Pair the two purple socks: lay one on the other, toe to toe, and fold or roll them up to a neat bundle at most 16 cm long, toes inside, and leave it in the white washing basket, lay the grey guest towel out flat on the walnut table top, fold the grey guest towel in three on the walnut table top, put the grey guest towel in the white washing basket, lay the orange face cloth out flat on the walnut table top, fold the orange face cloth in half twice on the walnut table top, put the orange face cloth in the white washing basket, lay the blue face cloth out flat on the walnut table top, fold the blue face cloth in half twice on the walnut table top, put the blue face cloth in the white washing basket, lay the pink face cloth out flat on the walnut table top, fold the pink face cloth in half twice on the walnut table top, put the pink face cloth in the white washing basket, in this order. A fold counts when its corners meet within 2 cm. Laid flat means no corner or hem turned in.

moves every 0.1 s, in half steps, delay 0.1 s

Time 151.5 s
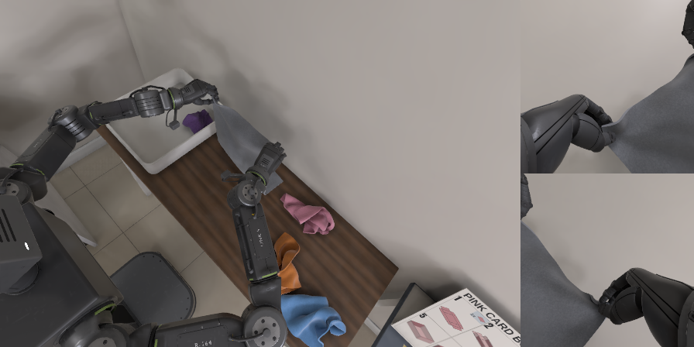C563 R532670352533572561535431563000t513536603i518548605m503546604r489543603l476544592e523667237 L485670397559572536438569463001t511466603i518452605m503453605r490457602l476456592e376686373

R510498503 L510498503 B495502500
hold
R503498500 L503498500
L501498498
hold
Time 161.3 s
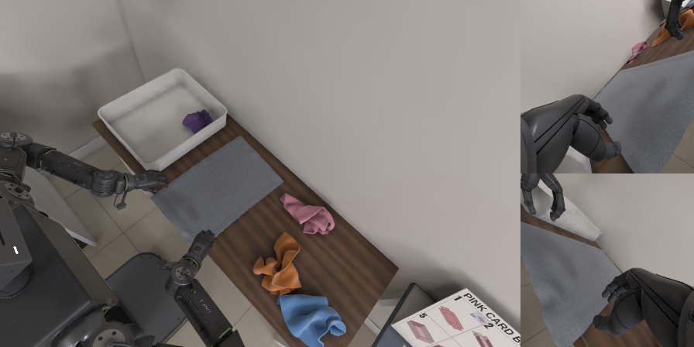C563 R484742302512595529537469588030t512518604i517561605m503560605r489561602l476562592e516693210 L438742350528595514416531456029t512481604i518440605m503440605r490439602l477438592e335702356

R535470537500510500500 L532472527500490500500
R521480521 L519482517
L510490507
hold
hold
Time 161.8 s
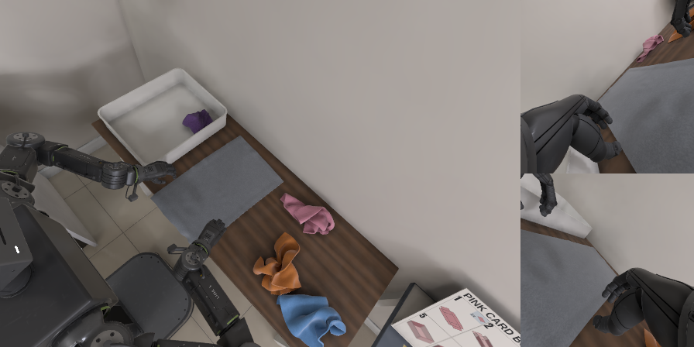C563 R490738308514595528541469586030t512518604i518561605m503560605r489561602l476562592e518691214 L444737355527595515418531451029t512481604i518440605m503440605r490439602l477438592e340704358

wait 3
R498500499 L500500500
L499500502
hold
hold
L498500499
hold
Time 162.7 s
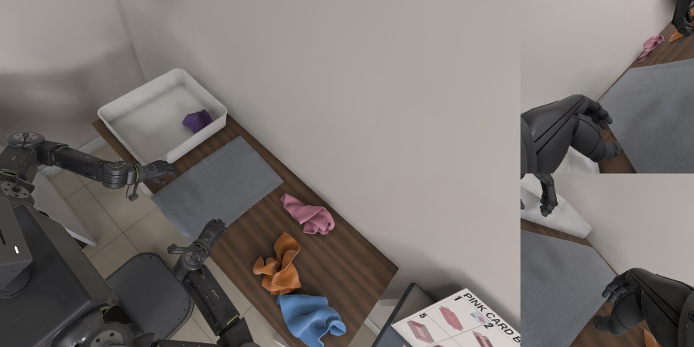C563 R490738308514595528541469586030t512518604i518561605m503560605r489561602l476562592e517691214 L444738356527595516418531451029t512481604i518440605m503440605r490439602l477438592e340704358

hold
R507500510500502500500t500501500i500499500 L510498507500498503500t501498500r500501500
R517500523497504500500t500502500i500497500m500498500r500498500l501498500 L522498517499496504500t501493499i500503500m500502500r500503500l500502500
R536500545495508504500t501503500i500498500m500499500 L544500534496494505500t500501500i500501500m500501500
R552500560492510504500t501508499i500496500m500498500r500496500l500496500e509488555 L561502549495494506500t500497500i500502500m500501500r500504500l500504500
R559502571492512504500t500503500m500497500 L572502558495492506500t500501501m500502500r500502500l500502500
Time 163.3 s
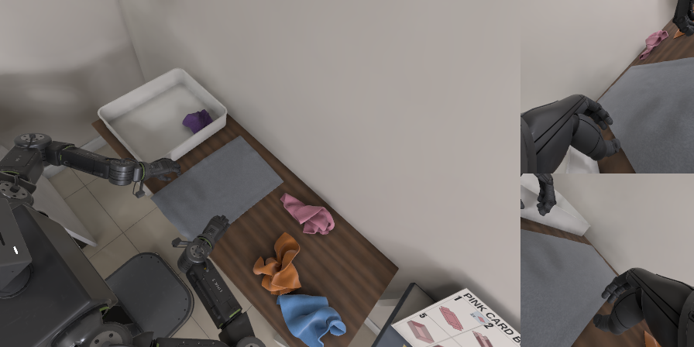C563 R495738315513596525545472585024t513522604i517558605m503559605r489558602l477560592e518691220 L450738361523596514419527448025t513479604i518441605m503441605r490443602l477440592e347707359

R562502573492512504500t500503500m500499500r500496500l500497500 L575502560497492508500i500500501m500501500r500503500l500504500e585510517
R561504572494512505500t500499501i500498500m500498500 L576502559497492508500t500495499i500503500m500502500
R558504570494512505500t499500500m500499500r500497500l500497500 L573504556497492508500t500496500i500504500m500504500r500503500l500504500
R554506567495512504500t500505499i500496499m500498500 L567506554495492506500t500496500i500505500m500505500
R552508563495510504500t500504500i500497500m500496500r500498500l500497500e494494561 L564508552496492505500i500504500m500505500r500502500l500502500
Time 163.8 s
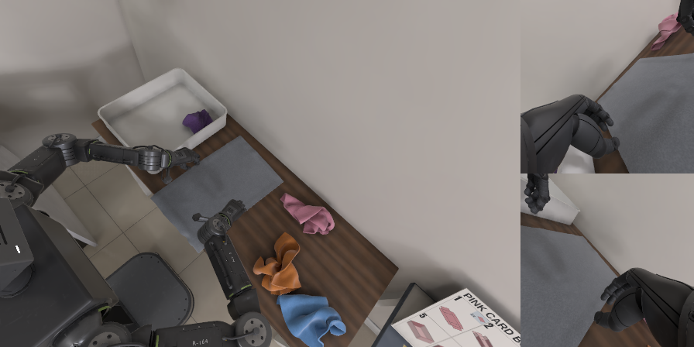C563 R510740332511598517555480581016t513526604i517553605m503555605r489553602l477555592e518690234 L468740376516598511421519442016t513474604i518446605m503446605r490447602l477446592e366709362

R549510558495510504500t500502500i500499500m500499500 L560510546498494503500t500497500m500501500
R546510555496508502500t500506498i500497499m500498499r500498500l500498500 L559512545498494503500t500492498i500504499m500502499r500502500l500502500
R543516553496508502500t500499500i501500500m500499500 L557516544498494503500t500501500i500501500m500501500
R543520553497506500500t500502500i500499500 L555520543498492503500t500497499i500502499m500502500r500502500
R541526552497506500500t500498502i500500501r500499500 L555526540500492503500t500502501i500501500
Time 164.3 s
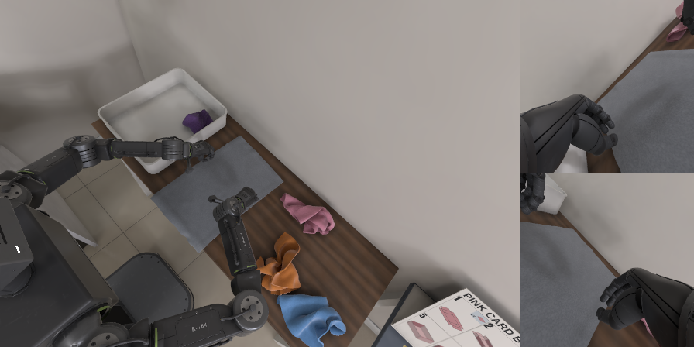C563 R519743344509599513559484579011t513528604i518551605m503553605r489551602l477553592e516690246 L480743385512599509423515438009t513471604i518450605m503449605r490449602l476448592e381708361

R536530548499506502500t500499500i500501500l500499500 L550530536500492503500t500499500m500499500
R528532539499506502500t500504499i500497500m500498500 L541532529t500495499i500503500m500501500
R521532529t500501500i500498500 L530530523500496500500t500501500i500499500m500500501
R511528519t500502500i500499500m500499500e485508529 L517528513t500496499i500501500m500502500
R504526508t501507498i500497499m500498499 L508524506t500503501i500499501m500501500
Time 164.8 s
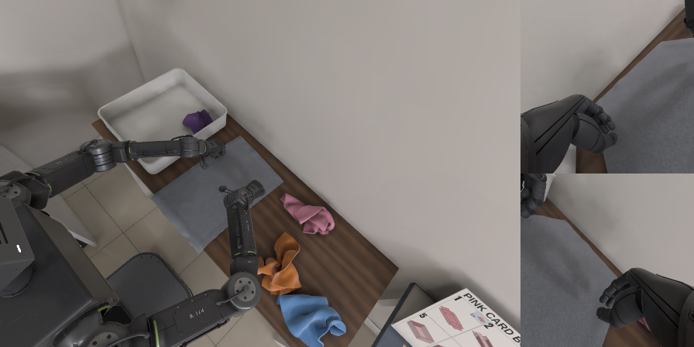C563 R526751353508599511562486577007t513530604i518549605m503551605r489550602l476552592e512692255 L489751392510599509425513435005t513468603i518451605m503450605r490450602l476448592e392708358

R502522501t500499500i500500501m500498500 L502522501t500498500i500501500
R500520500i500501500 L500520500t500503501i500499500
R500514500i500501500 L500514500
R498510499 L498510499i500499500
Rt500499501 L498504499
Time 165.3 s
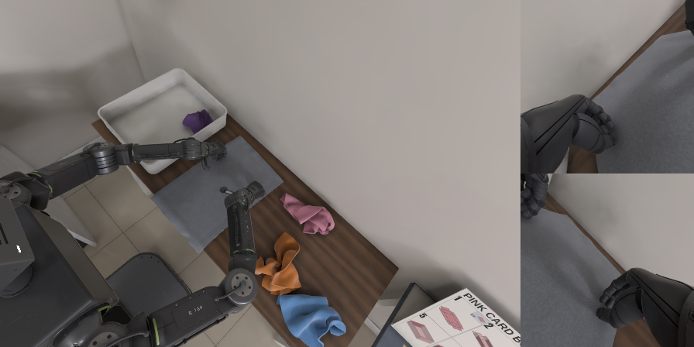C563 R526754353509599511562486577007t513530604i518549605m503549605r489550602l476552592e510694256 L490754392511599509425514435007t513470604i518450605m503450605r490450602l476448592e393710357

hold
Rt500498501
Lt499502501
Rt500497501 Lt499503501
hold
R502502501t500496501 L500502500
R505502504 L500502503t500503501
R508502509 L502502507t500503501
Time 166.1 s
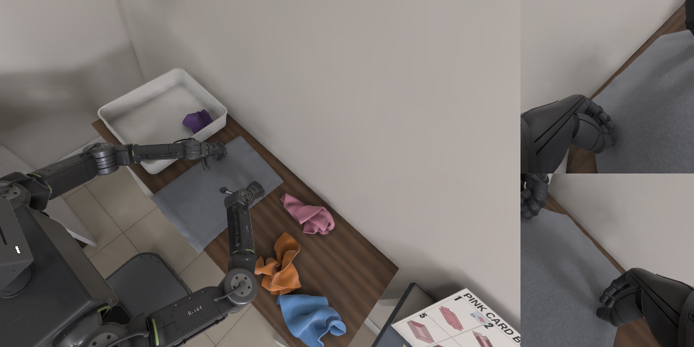C563 R526754353509599511562486577007t513530604i518549605m503549605r489550602l476552592e510694257 L490754392511599509425514435007t512470604i518450605m503450605r490450602l476448592e394710357

R511502511 L507502510t500503501
R515502517 L509502512
R515504519 L510502513e517486501
R515504519 L511504516
R515504519t500501499 L511504516t499499499
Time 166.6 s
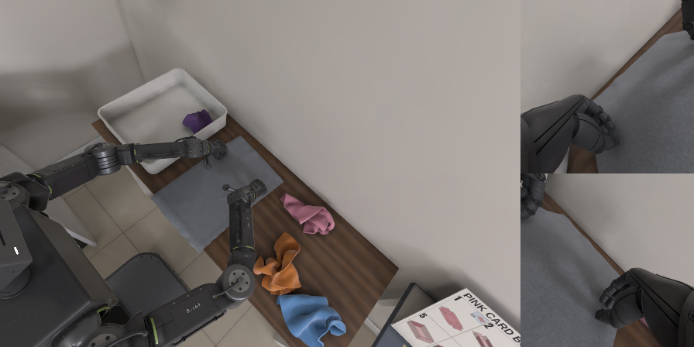C563 R529754357509599511562486577010t512526605i518549605m503549605r489550602l476552592e508693261 L492754395511599509425514435011t513473605i518450605m503450605r490450602l476448592e397707357

R515504519t501502499 L509504515
R514504518 L509504515
R512502514t501502500 L507502510t500499499
R508502509r500498500l500499500 L505502506t500499500r500502500l500502500
Rt501505499i500498500m500499500r500494500l500494500 Lt501494499i500502500m500501500r500505500l500506500
